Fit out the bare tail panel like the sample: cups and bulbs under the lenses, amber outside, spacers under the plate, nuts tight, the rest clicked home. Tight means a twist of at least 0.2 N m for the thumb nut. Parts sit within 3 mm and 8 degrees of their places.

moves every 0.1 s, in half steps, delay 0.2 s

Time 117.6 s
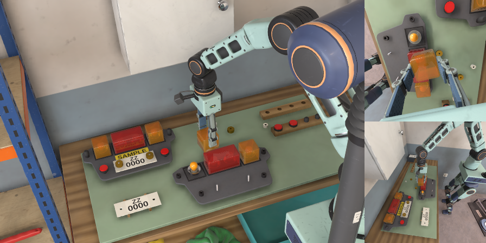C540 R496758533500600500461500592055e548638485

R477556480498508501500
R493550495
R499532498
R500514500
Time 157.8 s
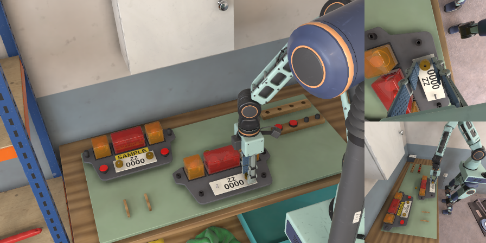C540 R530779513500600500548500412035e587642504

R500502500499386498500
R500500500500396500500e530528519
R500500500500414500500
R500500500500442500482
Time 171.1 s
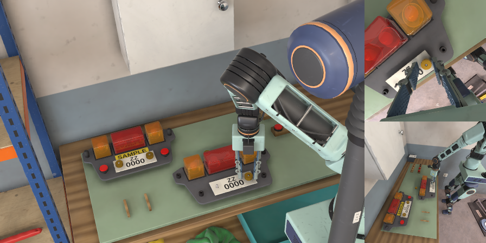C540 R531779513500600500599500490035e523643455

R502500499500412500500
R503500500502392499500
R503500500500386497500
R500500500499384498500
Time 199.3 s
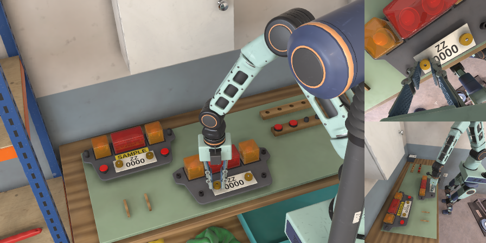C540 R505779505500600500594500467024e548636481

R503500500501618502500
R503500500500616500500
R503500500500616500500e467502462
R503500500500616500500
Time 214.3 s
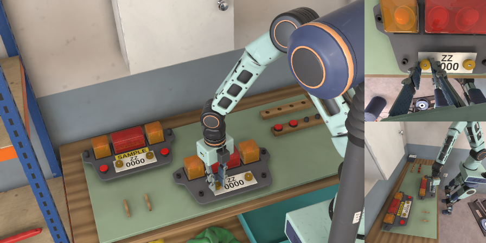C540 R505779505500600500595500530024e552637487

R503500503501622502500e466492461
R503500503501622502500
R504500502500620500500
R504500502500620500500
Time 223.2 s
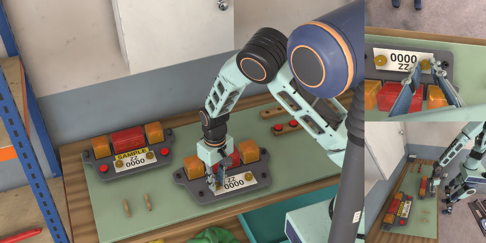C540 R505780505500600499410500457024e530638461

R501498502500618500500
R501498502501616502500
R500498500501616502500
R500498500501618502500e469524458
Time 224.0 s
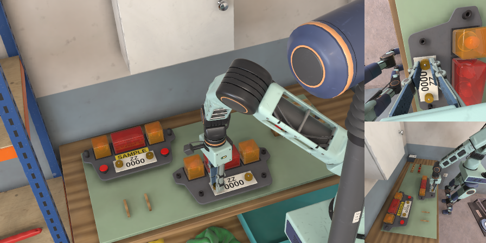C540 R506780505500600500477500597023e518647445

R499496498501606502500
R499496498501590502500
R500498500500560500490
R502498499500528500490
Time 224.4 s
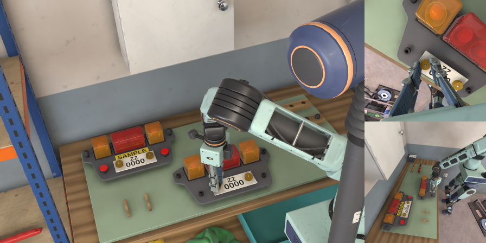C540 R506780505500600500560500580025e514652439

R502498499500510500490
hold
hold
hold
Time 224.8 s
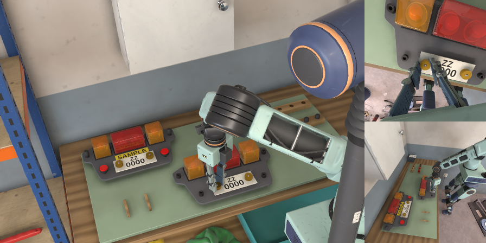C540 R506780505500600500569500572024e514653438

hold
R500498497500520500500
R500498497500536500500
R499498498500528500500e491512489
hold
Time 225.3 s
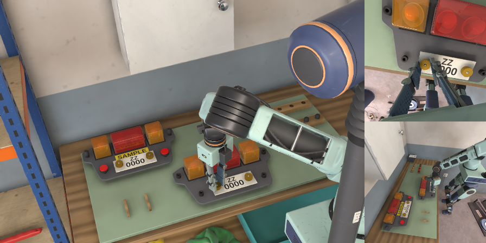C540 R506780505500600500578500563024e513654437

hold
hold
R499498498500538500500
R499498498500570500500
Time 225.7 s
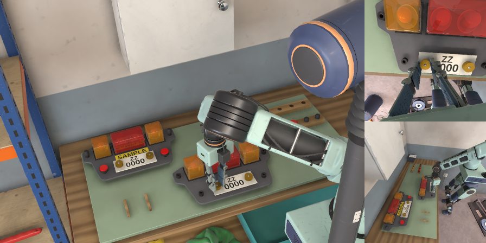C540 R506780505500600500583500555024e512655437

R499500498500552500500
hold
R500500500498508501500
hold
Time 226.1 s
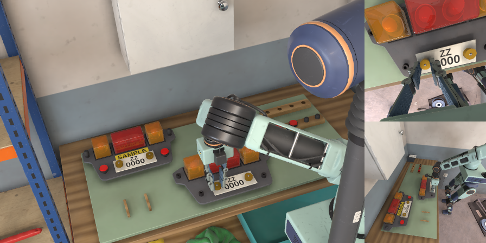C540 R506780505501600500596499530023e511657435

hold
R499500498501504502514
hold
R500500500500502500500
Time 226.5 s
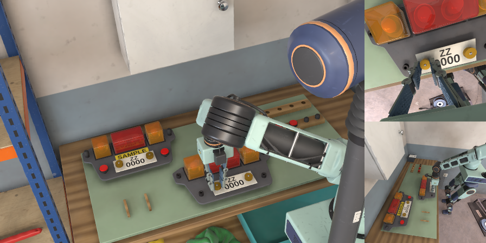C540 R505780505500600500596500528029e511657435

hold
hold
hold
R501476502
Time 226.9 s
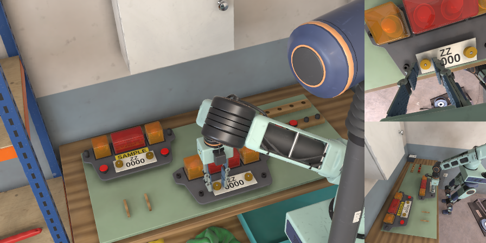C540 R506780505500600500596500528038e511657435

R504452505500498500500
R520438520500480500500e523466502
R538436541500462500500
R554454562499456498500
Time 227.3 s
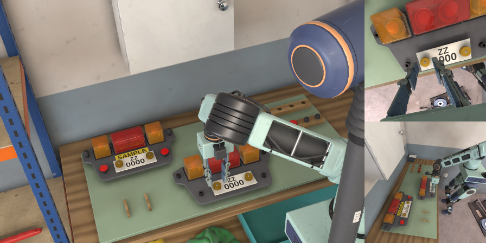C540 R508770508500600500593500537038e514652434

R564472574499454498503
R565490579502454499500
R566496580502452499504
R569500577500452497500e520500581
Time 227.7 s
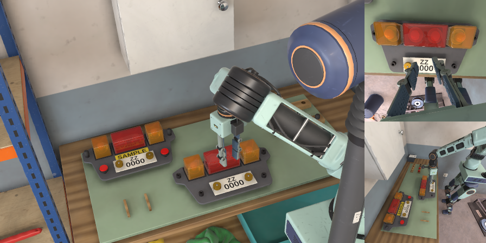C540 R520764522500600500577500563040e520646448

R568500579500452500500e523504578
R567500577500452500500
R567500577502452499500
R568500579502452499500
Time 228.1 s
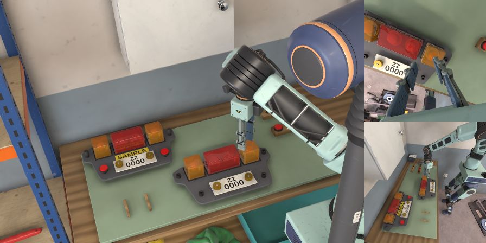C540 R536764541500600499545501589042e525646466

R568500579502452499503
R567500577500454500500
R567502577500454500500
R567512577502452499500e542526570
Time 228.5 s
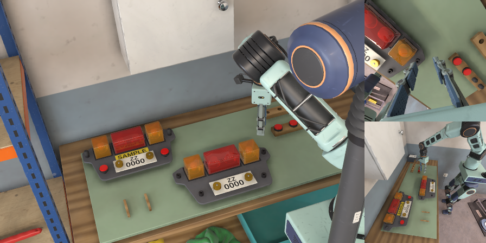C540 R549764557500600499515501599045e534649483

R563524573503452500500e539534567
R548538556503458500500e536534557
R533546538502466499500
R517540520502478499500
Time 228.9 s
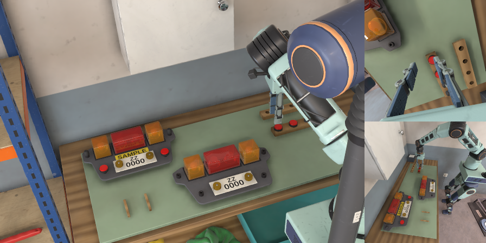C540 R562769572500600500480500598045e543656498

R505530506500490500500
R500516500
R498508501
R498502501503500500500
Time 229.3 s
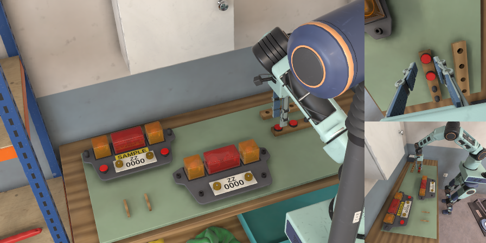C540 R564776574500600499470501595045e545660502

R500500500
R499500498500500500500
R500500500
hold
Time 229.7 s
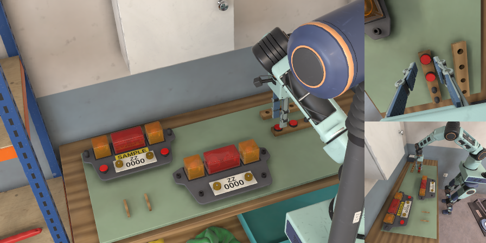C540 R564777574500600500470500595045e545660502

hold
hold
R498516501
R497532503
R498534504
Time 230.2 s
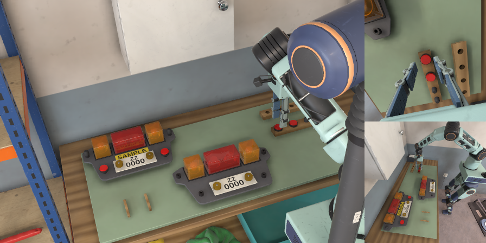C540 R564777575500600500470500595045e545661503

R500526503
R500518500
R500512500
hold
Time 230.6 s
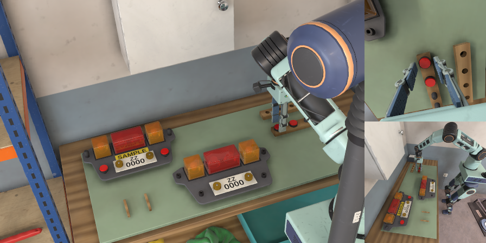C540 R564784575500600500470500595045e545664505

hold
hold
R499500498500500500475
hold
hold
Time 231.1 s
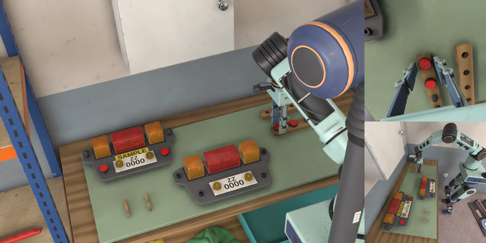C540 R564784575500600500470500595045e545664505

hold
hold
hold
hold
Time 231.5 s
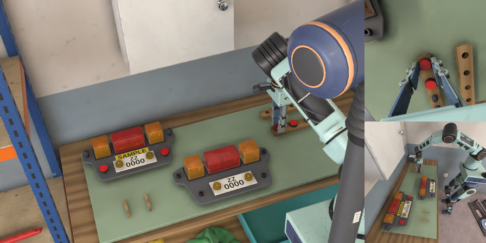C540 R564784575500600500470500595031e545664505

hold
hold
hold
R500476500
R499450498
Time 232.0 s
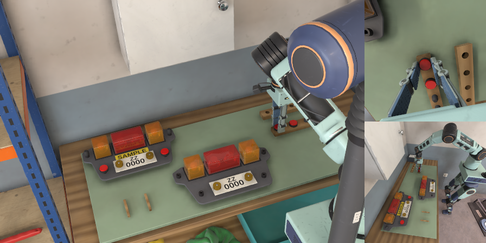C540 R564784575500600500470500595030e545664505

R490424488
R476414476e485448455
R458424457e473448441
R441446440
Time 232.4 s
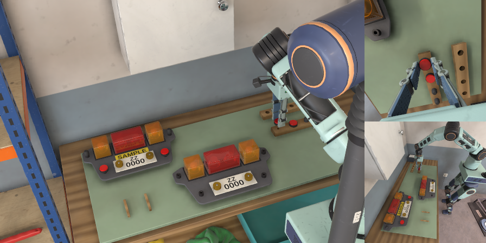C540 R562772573500600500470499595030e544655498

R427470428
R426488424
R423496423
R422498422498500501500
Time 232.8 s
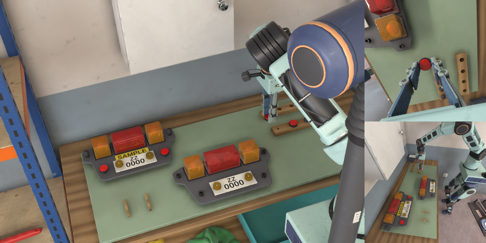C540 R547762558500600501470500595030e537645483

R424500421
R425502422e474486433
R423500423e474490433
R423500423
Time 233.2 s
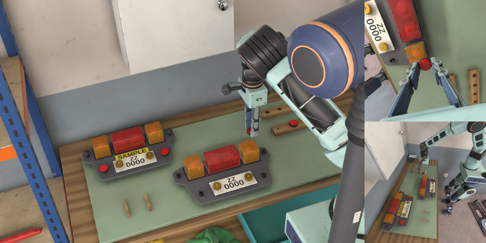C540 R533761542500600500470500595030e531640468

R423500423
R422500422
R424502421
R424504421
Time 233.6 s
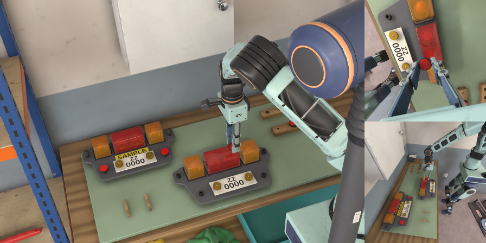C540 R516761525500600500470500595030e527638454

R426514424
R429526427e477518451
R443544443500500503500e473526468
R459554462
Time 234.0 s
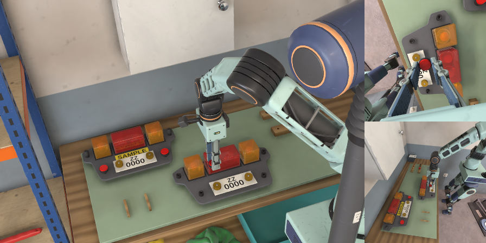C540 R500764508501600500470500595030e523640442

R477550480
R493536495
R500520500
R500508500
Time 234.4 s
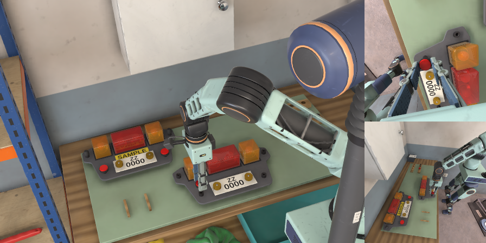C540 R492774501500600500470500595030e519646441

hold
hold
hold
R504506502
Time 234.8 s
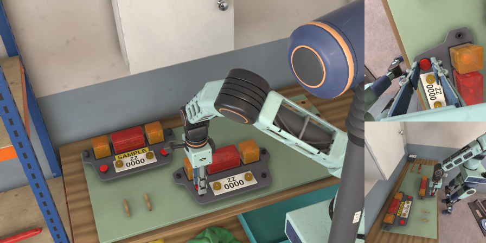C540 R492776501500600500470500595030e518646441

R505512503
R504516502
R501518502
R501522502
R500524500
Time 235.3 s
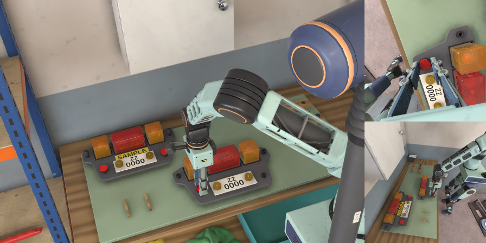C540 R493779501500600500470500595030e517648443

R500524500
R500530500
hold
R503530500
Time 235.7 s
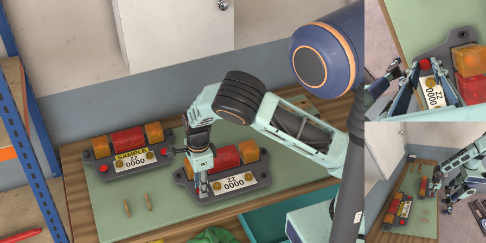C540 R493781501499600500470499595030e516649444

hold
hold
R502512499
R502500499
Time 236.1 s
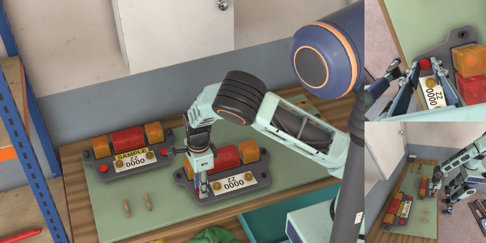C540 R493781501499600500470500595030e517649444

R503496500
hold
hold
R503496500500500500513
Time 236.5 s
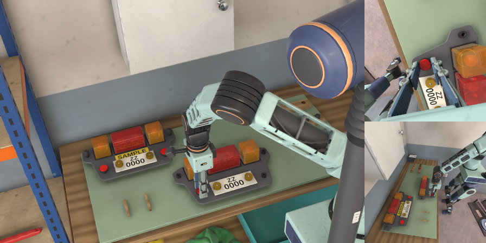C540 R493781501500600500470500595030e517648443

hold
hold
hold
hold
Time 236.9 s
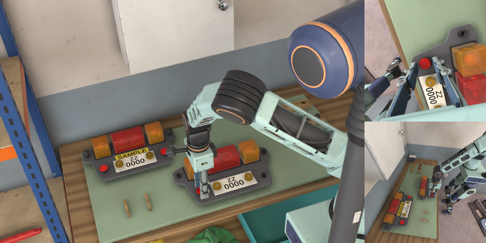C540 R493780501500600500470500595043e517648443

hold
R500476500
R504452505
R523438520
R542436540e529468506
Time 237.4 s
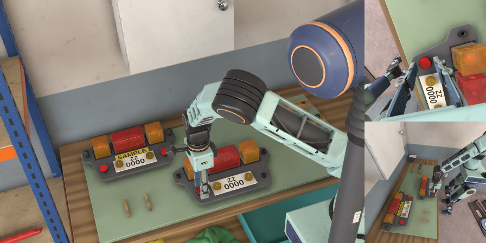C540 R493777501500600500470500595043e519645442

R561454556
R573474564
R577490571
R576498572
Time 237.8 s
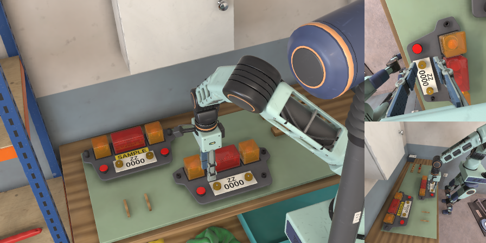C540 R504766510499600500470500595043e525639447

R577502571
R577500568
R577500568500500497500
R576500569e510514555
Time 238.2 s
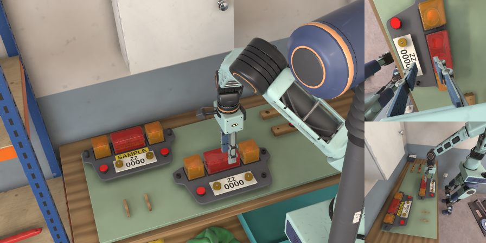C540 R522765528499600500470500595043e530639461

R576500569e513514555
R579500570
R580500571
R577500571
